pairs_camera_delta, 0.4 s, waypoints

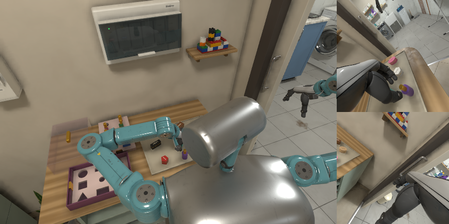R 574 -25 862, 3 75 66, -19 -65 74, 96, tips 15 -12 123, 21 106 124, 4 106 125. L 76 165 912, 3 74 67, -75 46 -48, 31, tips 14 -24 125, 23 -70 126, 6 -69 126. Base. Camera 826, -3 -75 -66

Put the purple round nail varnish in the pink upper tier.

R: position x=+0 y=+0 z=+0 | L: position x=+4 y=+5 z=+3 rotation rx=-0.1 ry=+0.4 rz=+0.0 grip=-1 thumb thumb_x=+0 thumb_y=+0 thumb_z=+0 index index_x=+0 index_y=+0 index_z=+0 middle middle_x=+0 middle_y=+0 middle_z=+0 | base forward=+0 left=+0 turn_left=+0.0
